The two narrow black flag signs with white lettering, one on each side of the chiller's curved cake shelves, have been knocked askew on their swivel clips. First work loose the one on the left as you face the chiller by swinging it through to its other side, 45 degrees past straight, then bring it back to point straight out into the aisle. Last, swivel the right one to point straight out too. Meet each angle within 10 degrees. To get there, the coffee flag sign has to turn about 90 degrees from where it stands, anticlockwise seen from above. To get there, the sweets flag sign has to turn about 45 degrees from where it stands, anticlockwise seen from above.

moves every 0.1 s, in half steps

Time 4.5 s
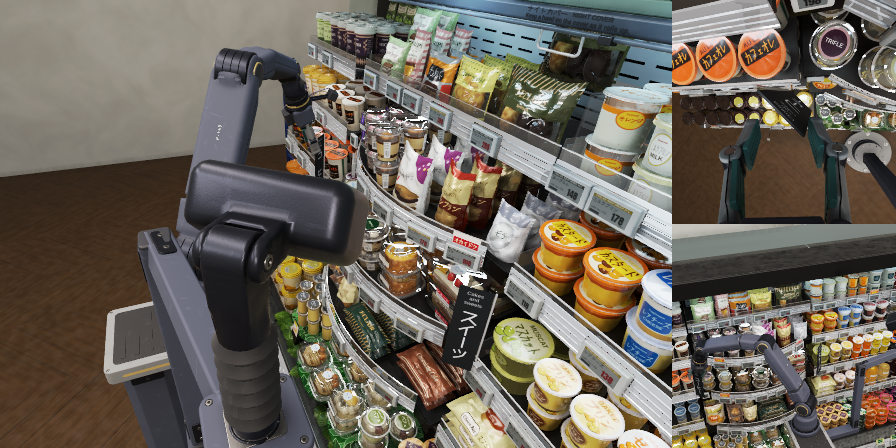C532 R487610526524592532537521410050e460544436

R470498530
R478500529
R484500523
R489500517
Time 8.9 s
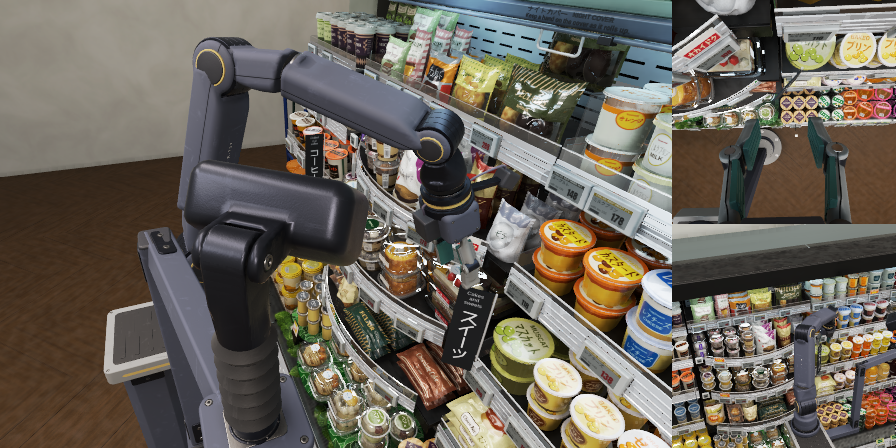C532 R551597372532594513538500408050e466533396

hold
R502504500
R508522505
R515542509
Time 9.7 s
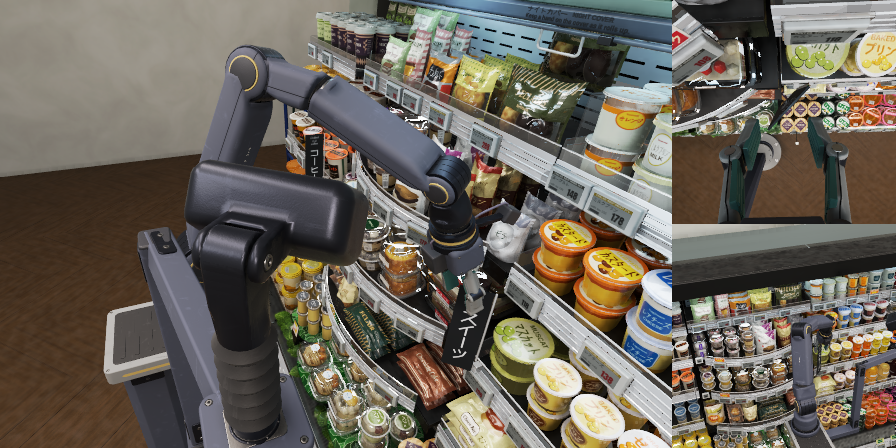C532 R557614374531594513538500408050e475536399

R510532477
R505514458
R501502452
R505500456
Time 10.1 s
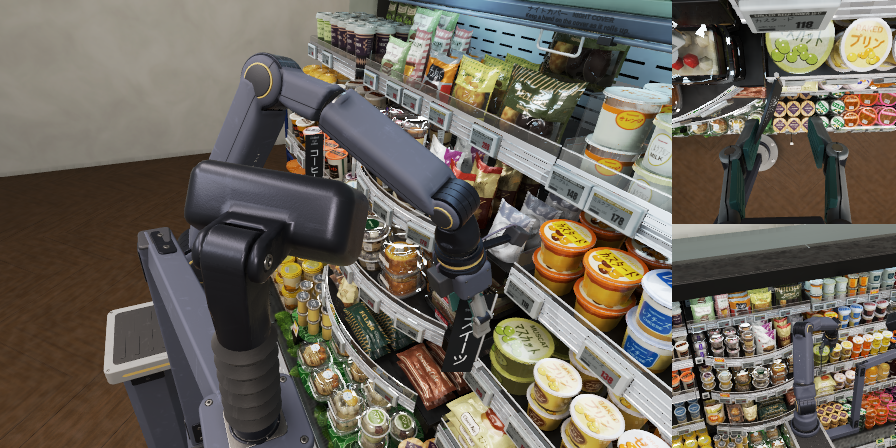C532 R558617366532594513538500408050e481538398

R504500468
R503500480
R503500490
hold
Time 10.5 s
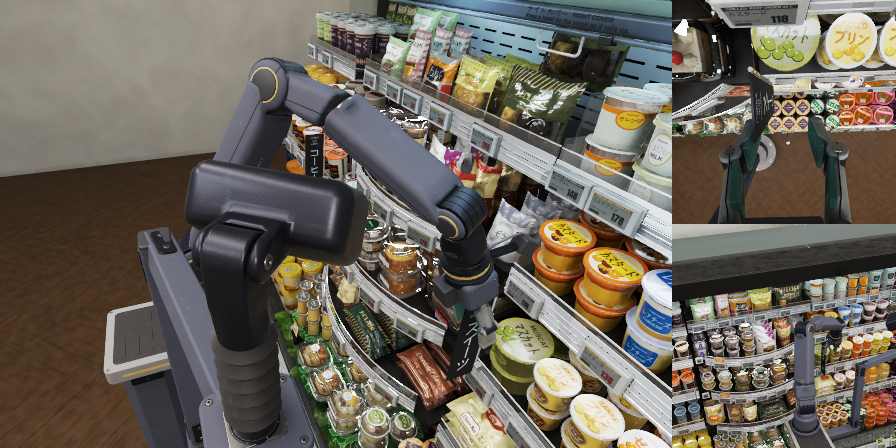C532 R558617362532594513538500408050e483539396

hold
hold
R494486500500500500508
R488468497500500500522
R482452497
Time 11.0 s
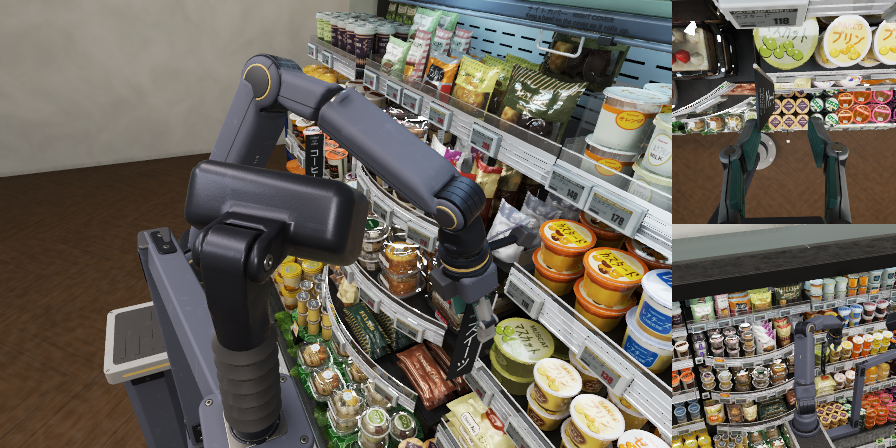C532 R557613362532594513538500408050e481538396

R476440494500502500538
R468436492
R461436487500500500540
R455444485500498500536
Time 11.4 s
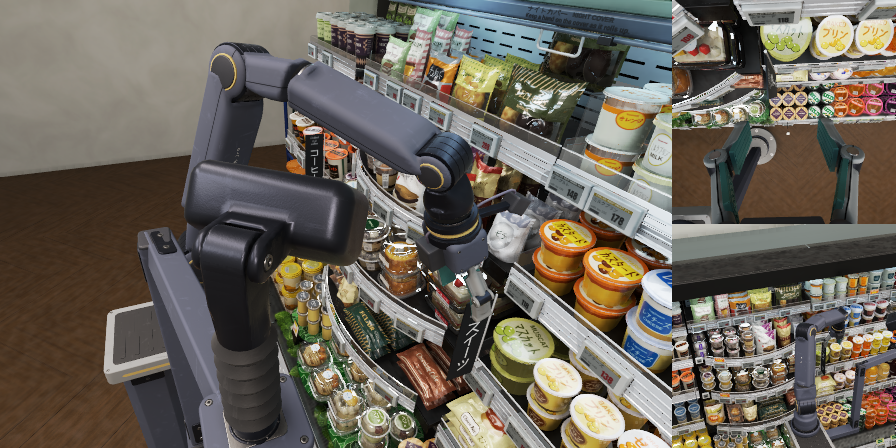C532 R549599359532594513538499407072e471534394

R455454485
R463468485502500502500
R473480488
R486492493
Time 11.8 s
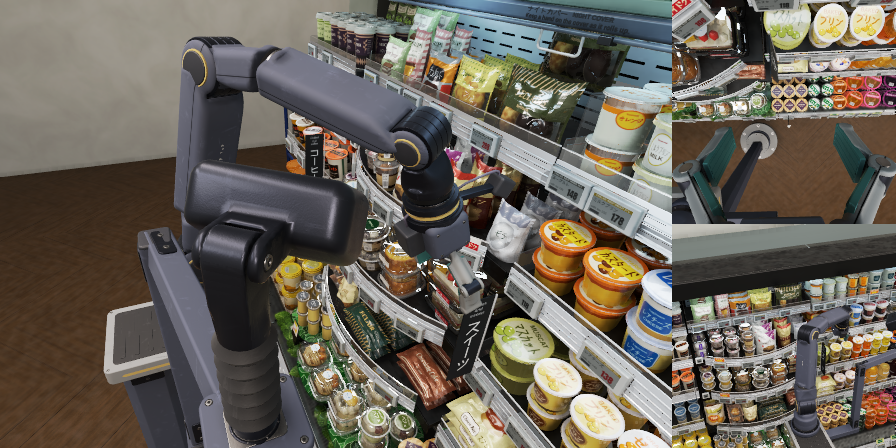C532 R542592357532594513538500408096e463532392

R496498498
hold
hold
hold
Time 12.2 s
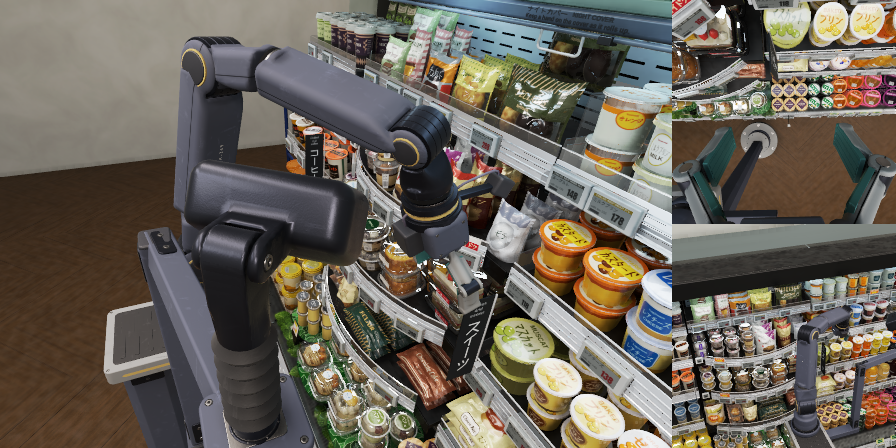C532 R542592357531594513538500408096e463532392

hold
hold
hold
hold
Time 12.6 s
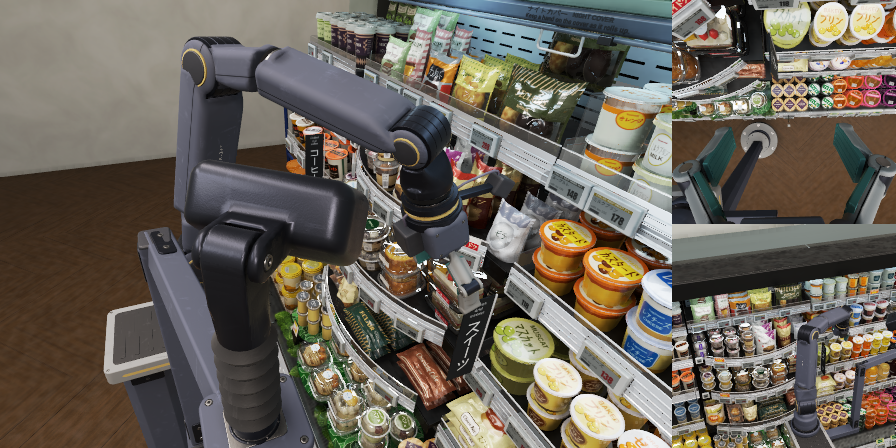C532 R542592357531594513538500408096e463532392

done
